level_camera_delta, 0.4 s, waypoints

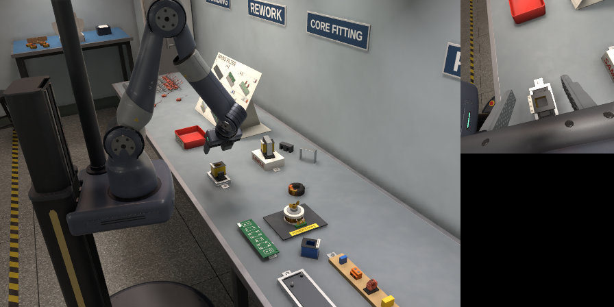R -79 646 1269, -26 75 61, 91 -1 41, 73. Base. Camera 771, -3 47 88, 100 6 0

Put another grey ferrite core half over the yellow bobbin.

R553475541487522497500 B500500500
